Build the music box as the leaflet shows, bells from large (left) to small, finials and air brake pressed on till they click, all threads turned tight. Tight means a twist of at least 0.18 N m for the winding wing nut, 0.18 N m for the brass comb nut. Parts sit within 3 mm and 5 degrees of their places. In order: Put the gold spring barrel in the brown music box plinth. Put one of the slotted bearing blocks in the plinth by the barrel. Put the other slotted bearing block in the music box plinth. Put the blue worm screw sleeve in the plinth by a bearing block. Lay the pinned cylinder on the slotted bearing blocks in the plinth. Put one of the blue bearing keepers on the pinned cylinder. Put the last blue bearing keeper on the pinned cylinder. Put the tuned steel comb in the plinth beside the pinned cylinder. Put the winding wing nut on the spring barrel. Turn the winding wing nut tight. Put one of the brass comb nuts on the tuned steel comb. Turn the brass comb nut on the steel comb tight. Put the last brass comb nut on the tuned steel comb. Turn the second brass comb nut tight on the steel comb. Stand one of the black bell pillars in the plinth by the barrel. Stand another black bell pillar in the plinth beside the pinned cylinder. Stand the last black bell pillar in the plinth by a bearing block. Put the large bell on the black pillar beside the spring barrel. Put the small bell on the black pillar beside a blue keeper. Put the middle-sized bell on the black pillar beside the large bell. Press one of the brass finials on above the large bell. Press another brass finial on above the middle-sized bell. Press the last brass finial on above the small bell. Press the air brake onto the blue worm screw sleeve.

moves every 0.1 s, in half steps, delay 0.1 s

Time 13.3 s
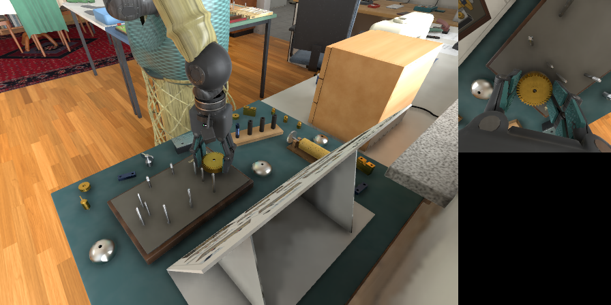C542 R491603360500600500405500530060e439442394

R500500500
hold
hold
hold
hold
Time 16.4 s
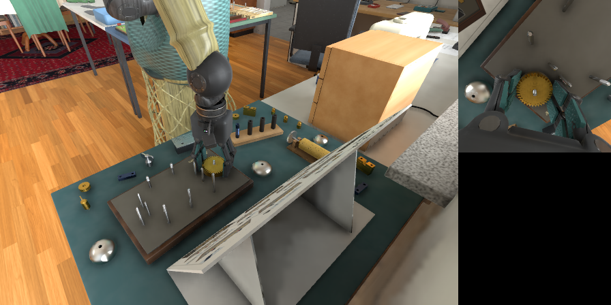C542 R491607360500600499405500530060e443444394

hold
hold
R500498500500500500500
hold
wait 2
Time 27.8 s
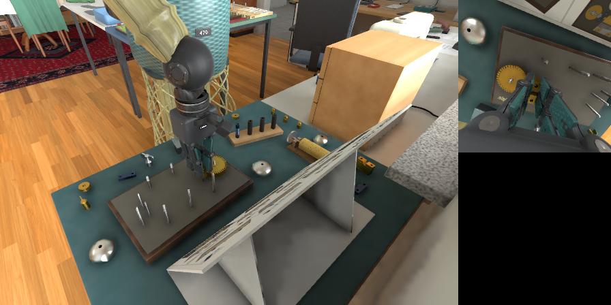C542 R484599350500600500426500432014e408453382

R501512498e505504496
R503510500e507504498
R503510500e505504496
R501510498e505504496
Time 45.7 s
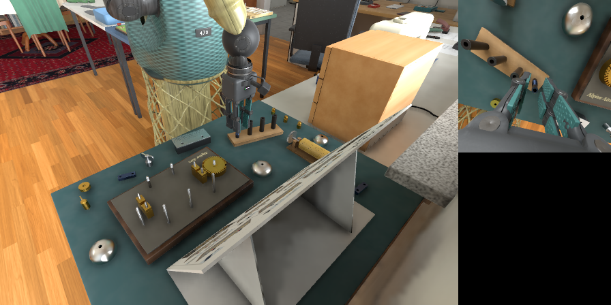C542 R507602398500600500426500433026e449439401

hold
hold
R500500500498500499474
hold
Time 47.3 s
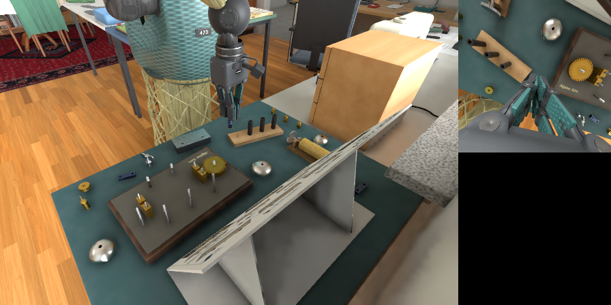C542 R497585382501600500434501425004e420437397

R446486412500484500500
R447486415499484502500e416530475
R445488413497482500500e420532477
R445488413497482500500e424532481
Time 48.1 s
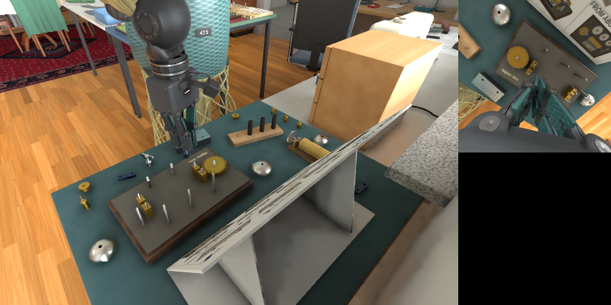C542 R473580346502600500454501411003e385451387

R449486414497484500500e447536487
R448488413499484502500e454536488
R448492416499484502500
R454498425498486499500
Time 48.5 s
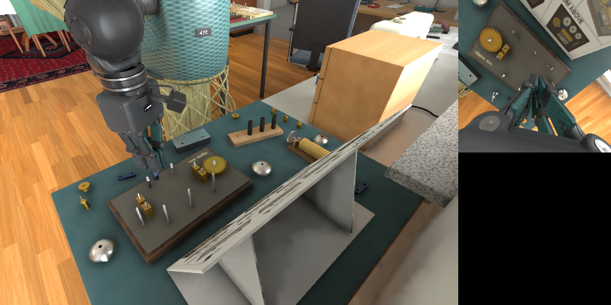C542 R460578325502600500466501406002e374459384

R469508449498490499500
R483520472499494502500
R496522489
R503514500
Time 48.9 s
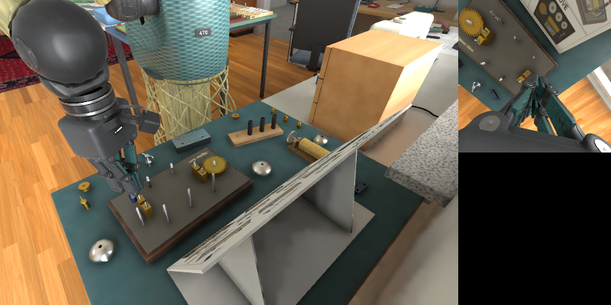C542 R456581319502600500470500405002e372464382

R502506501498500499500
R500504503
hold
hold
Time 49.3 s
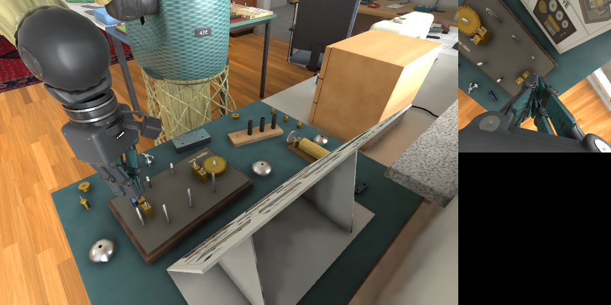C542 R456582319502600499470500405002e372464382

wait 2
R500500500
hold
R501502498
R503504500
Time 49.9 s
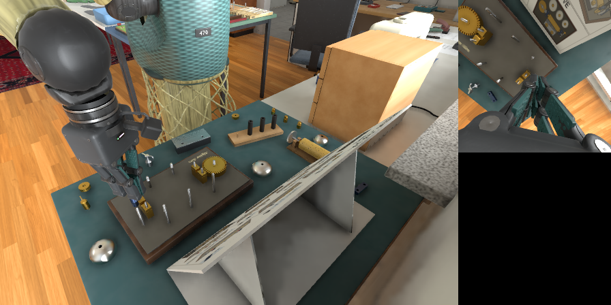C542 R456583319502600499470500405002e372464382

R503506500
R502510501
R499510502e499508494
R500510500e499508494
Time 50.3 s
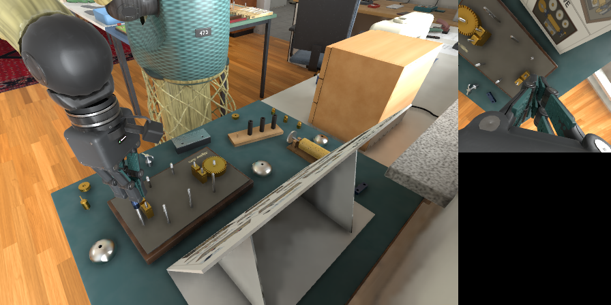C542 R457585319502600499470500405001e373465381

R502510501e501506496
R502510501e502504497
R502510501e502504497
R502510501e504504495
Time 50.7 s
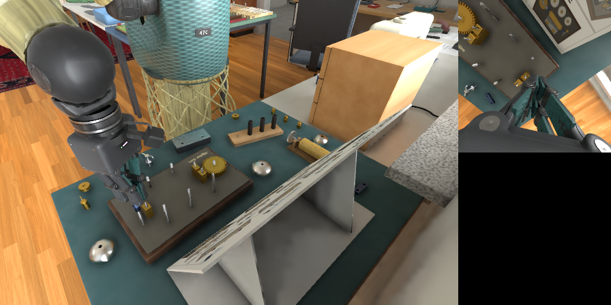C542 R457587319502600499470500405001e373466380

R501510498e504506495
R501510498e502506497
R502510501e502506497
R502510501e502504497
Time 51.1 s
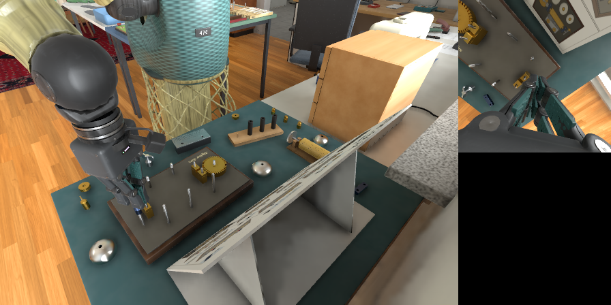C542 R457589319502600500470500405001e374467379

R502510501e504504495
R501510498e504504495
R501510498e504506495
R502510501e501506496
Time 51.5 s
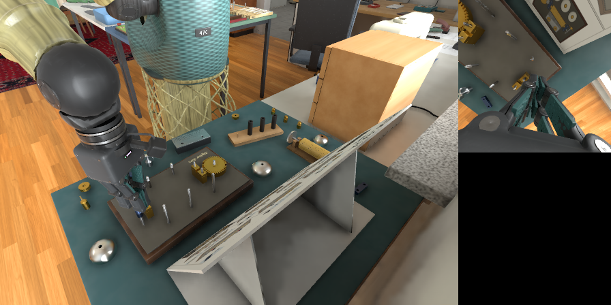C542 R457592319502600500470500405001e375468378

R502510501e502504497
R503510500e502504497
R503510500e502506497
R501510498e502506497
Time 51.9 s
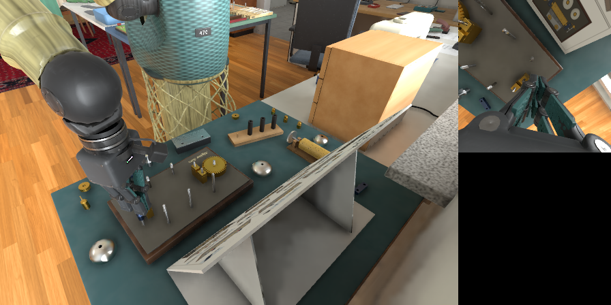C542 R457594319502600500470500405001e375469378

R500510500e501506496
R502510501e501504496
R503510500e504504495
R503510500e504506495
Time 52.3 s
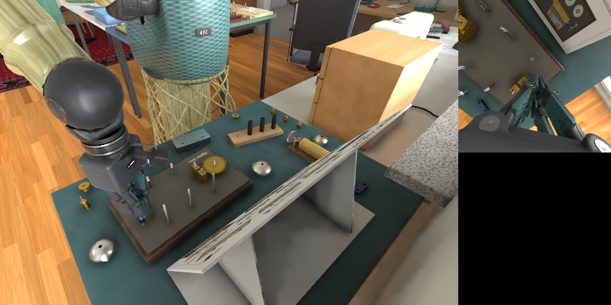C542 R457597319502600500470500405001e376470377

R503510500e502506497
R500510500e501504498
R500510500e502504497
R503508500e502504497
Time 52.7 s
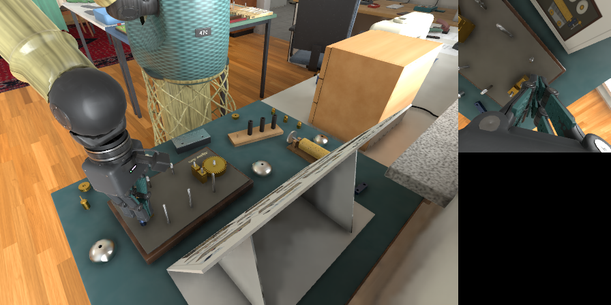C542 R457599319502600500470500405001e376471376

Re501502498
hold
hold
R500500500500500500500
hold
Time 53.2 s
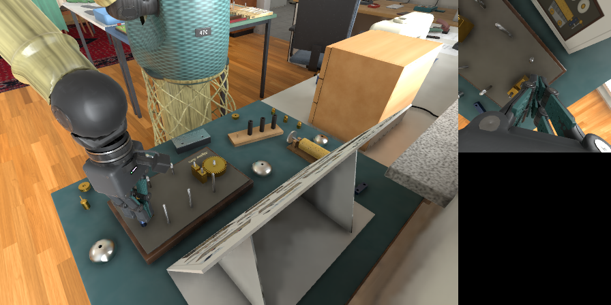C542 R457599319502600500470500405001e377471376

hold
hold
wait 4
R500500500500500500510
R500500500500500500509
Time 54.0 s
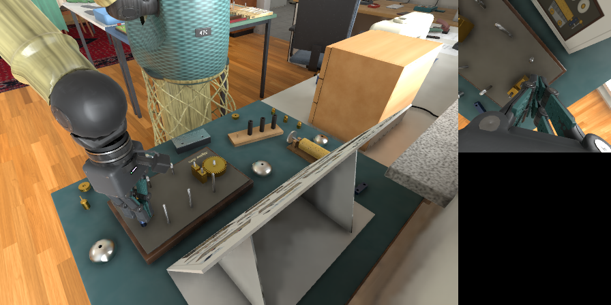C542 R457599319502600500470500405002e376471376

hold
hold
R502494501
R502480501
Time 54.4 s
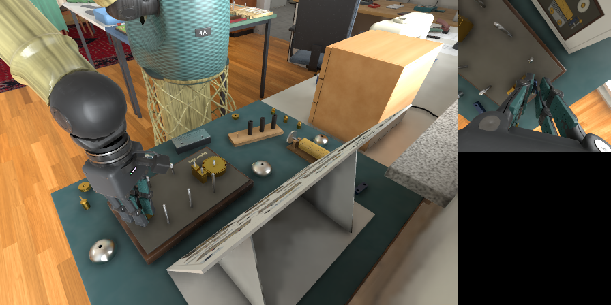C542 R456599319502600500470500405015e376471376

R505462504498500499540
R519440512498502499540
R537430521500506500539e513464520
R565446534500510503500e540464510
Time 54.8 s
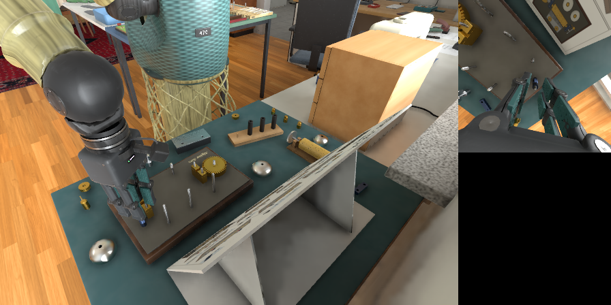C542 R459589320502600499469500405049e377464380

R585470544500514503500e563468503
R594488548500514500500
R594498551500514500500
R596498552502514501500e587478498
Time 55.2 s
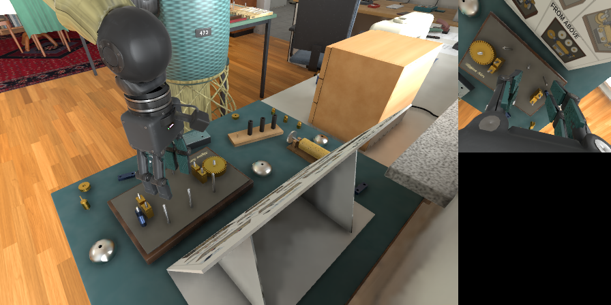C542 R478583330501600499459500409056e393457380

R597500551503514500500e581484499
R595500549501514498500e583486503
R593500550500516500500e584486508
R596498552500516500500e587488511
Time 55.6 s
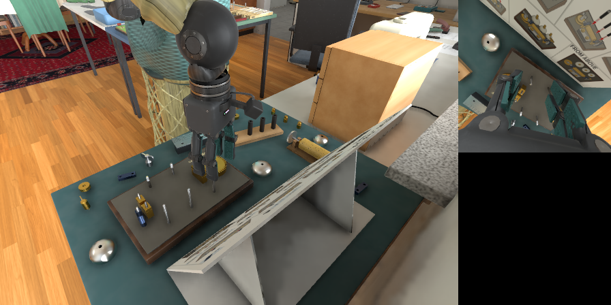C542 R499583341501600500449500414056e413454381

R597500551500514500500e586490512
R595500549501514498500e585492514
R594500551501514498500e585494517
R594498551500514500500e586496519
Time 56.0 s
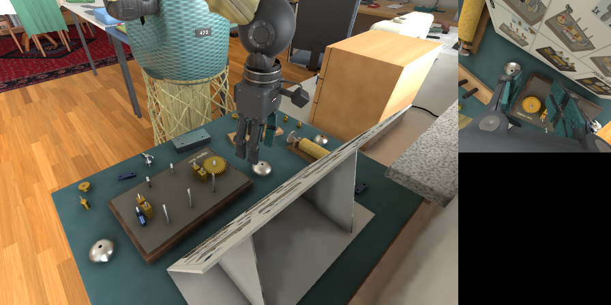C542 R520583352500600500440500420056e433452384

R594500551500514500500e584500521
R595500549500514500500e582502524
R594500551501514498500e582504527
R594502551498516499500e581508529
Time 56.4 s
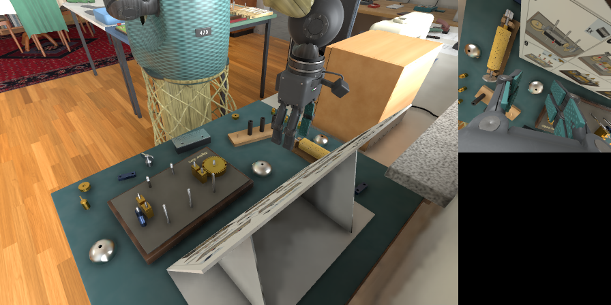C542 R541583363500600500431500427056e452452390

R591512549498514499500e581514526
R577538541500512500500
R560558530501510498500
R534560518
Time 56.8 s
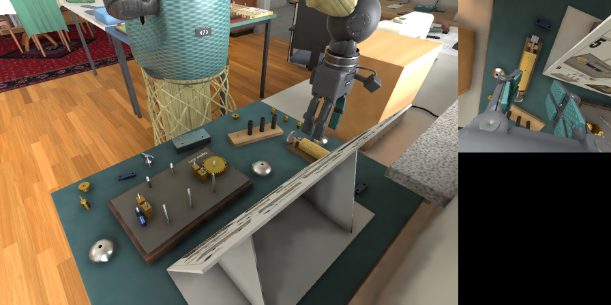C542 R561591373499600500424500436056e470458394

R511548506
R500532500
R498518499
R500510500
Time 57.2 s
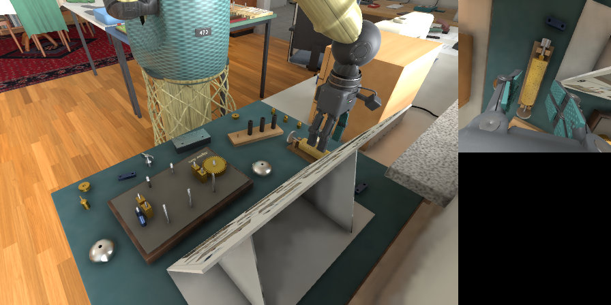C542 R563598374500600500423500436056e474462394

hold
R499502502
hold
R500500500
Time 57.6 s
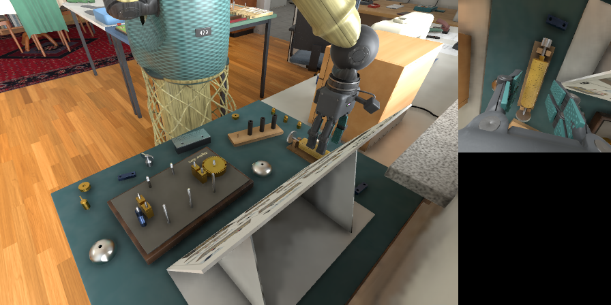C542 R563600374500600500423500436056e474462393

hold
R500502500
R498516506
R496530509e510514497
R497536508499500502500e512520494
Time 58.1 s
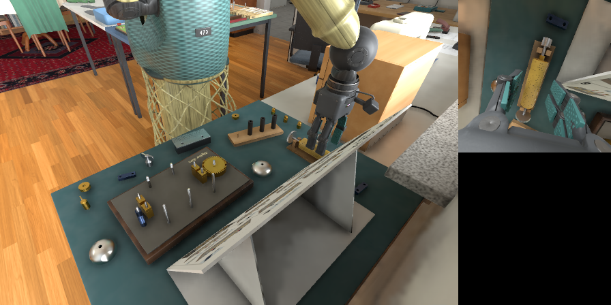C542 R562602375501600500423500436056e476464393

R499534502e512520494
R500524500e511514496
R500516500e507508498
Re503502500
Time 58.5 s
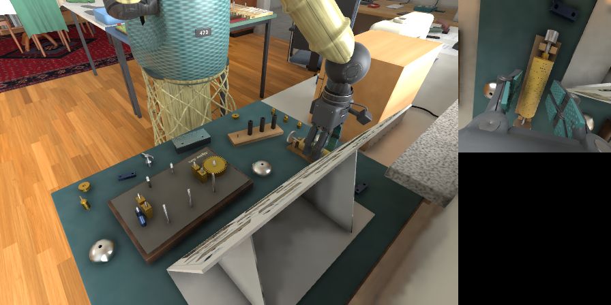C542 R562609375500600500423500436056e478467392

hold
R499500502500500500468
R499500502
hold
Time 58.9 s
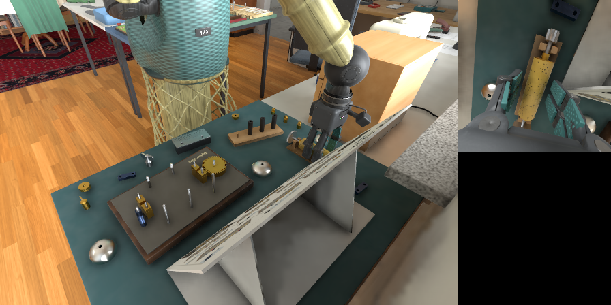C542 R562609375500600500423500436035e478467392

hold
hold
hold
R500482500
R497462500
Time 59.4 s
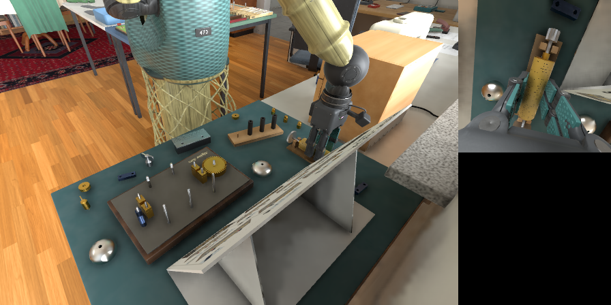C542 R562609375500600500423500436032e477466392

R487436500500494500500
R472422501500488500500
R449430501500478500500
R429450501500468500500e416464482
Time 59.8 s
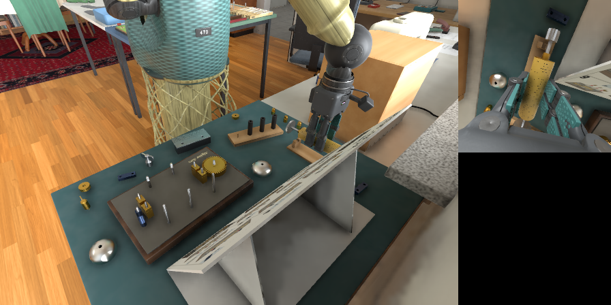C542 R558595375500600499428500431032e467456394

R418474499502464501500e414478475
R414490498502464501500e420484477
R416494502502464501500
R416494502500464500500
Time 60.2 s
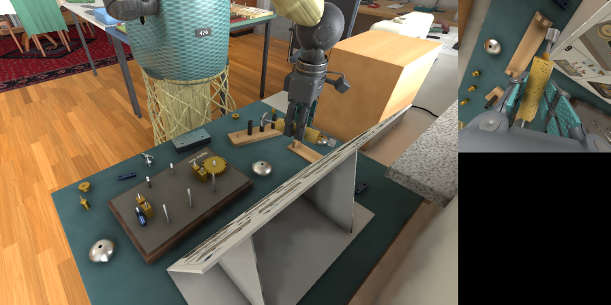C542 R540590375500600499449500414032e449451389

R417496497500464500500
R420496493502464501500e418500479
R423496489502464501500e417506477
R425496483499464502500e417506480
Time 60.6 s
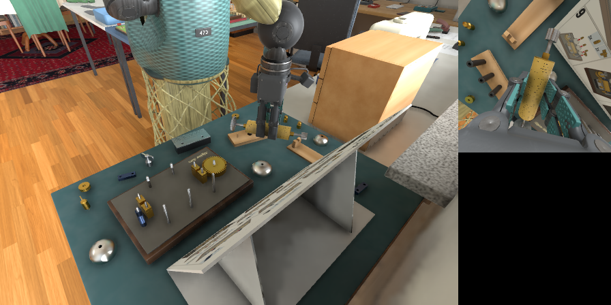C542 R521590375501600500475500403032e430451385

R427494477499464502500
R428494473500466500500
R428496466500466500500
R432496461500464500500
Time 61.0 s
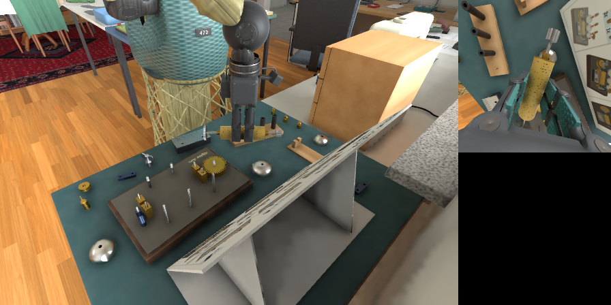C542 R503589368501600499506499400032e412453382

R435496456499464502500e416528485
R436496452499464502500
R439496449500464500500
R439496444500464500500
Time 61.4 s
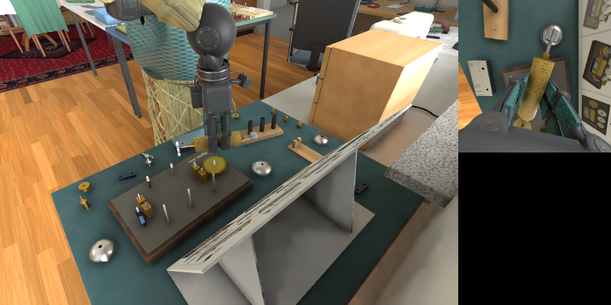C542 R489588358502600499534499406032e393459379

R441496443499464502500e428534493
R442496444499464502500
R442500444500466500500
R446504449500468500500
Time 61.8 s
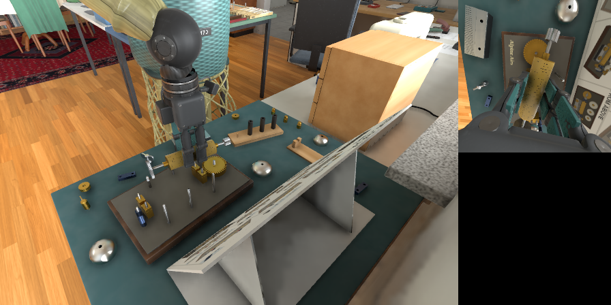C542 R475588345502600500558499419032e377467378

R462514464499478502500
R480522480497488500500e485522494
R493520492497494500500
R498512499
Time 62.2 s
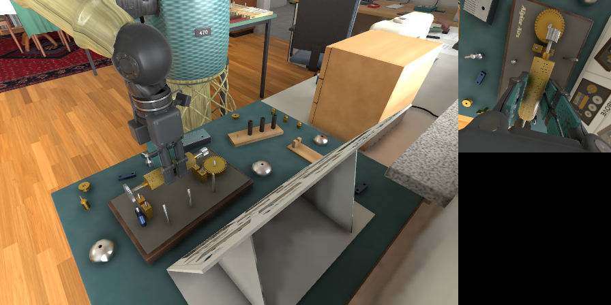C542 R469593339501600499568498426032e372472377

R500506503500500500500
R502504501
hold
hold
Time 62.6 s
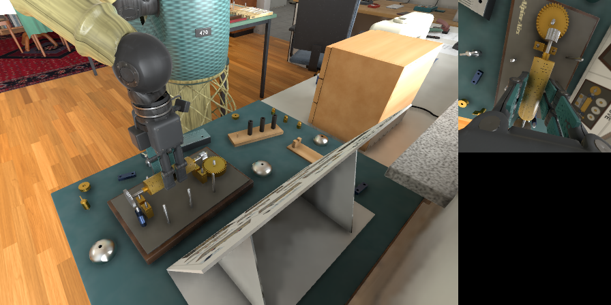C542 R469594339501600499568498426032e373472376

hold
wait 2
R502496504
hold
hold
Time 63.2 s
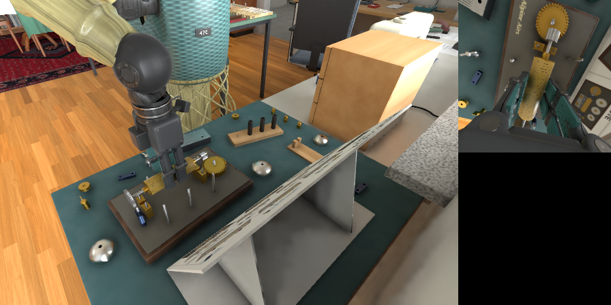C542 R469594340501600499568498426032e373472376

hold
hold
R502500501
R502502504502500501500
R502504504
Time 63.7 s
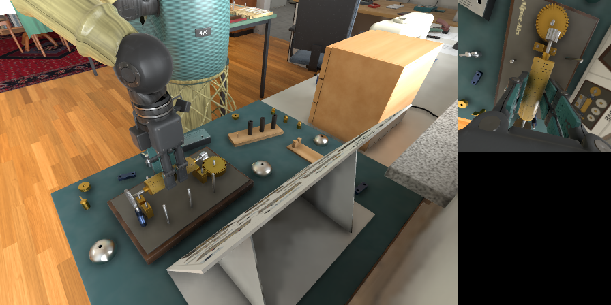C542 R469594340501600500568499426032e374472376

R502506501
R500506500
R500506500
R500508503
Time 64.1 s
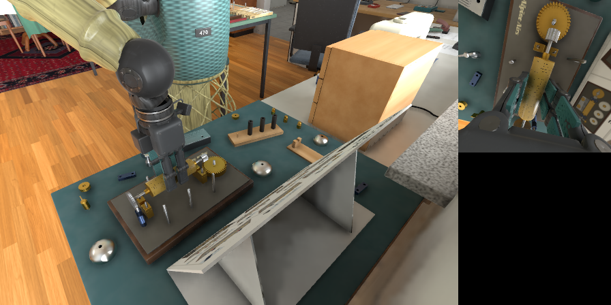C542 R469597340501600500567499426032e374473375

R500508503
R502508501
R500508500
R500508500
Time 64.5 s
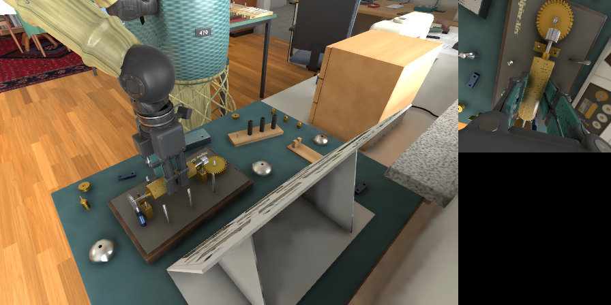C542 R469599340501600500567499426032e375474375

R502506501
R502506501
R502508501
R500508500
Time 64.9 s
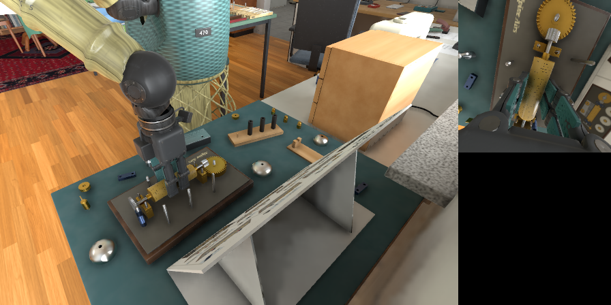C542 R470601340501600500568499426032e376474374

R500508500
R499512502e504508495
R499514502
R500498500500500500500
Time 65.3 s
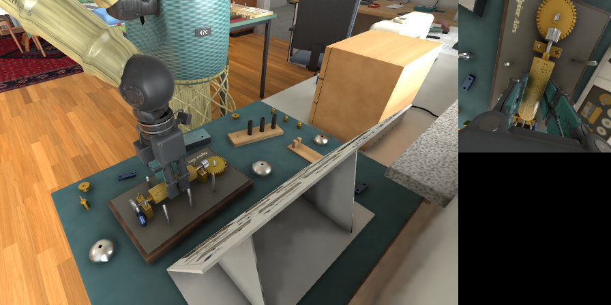C542 R469602340503600501567499426032e375476374

R500498500499500502500
hold
R502498501
hold
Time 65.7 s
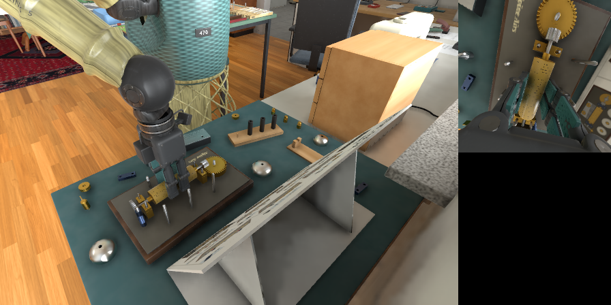C542 R470602340502600500568499426032e375476374

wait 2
R500498500498500503500
R497498500
hold
R499502502498500503500
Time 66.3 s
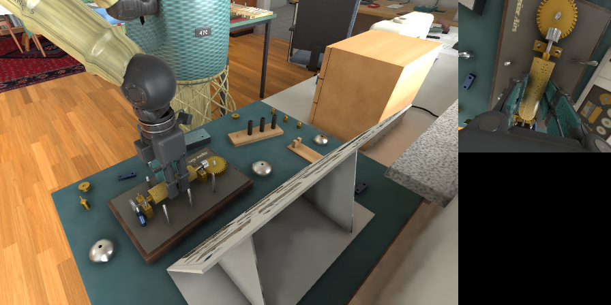C542 R469601340501600500567499426032e376475374

R500506500494500505500
R500508500492500507500
R500510500
R500510500
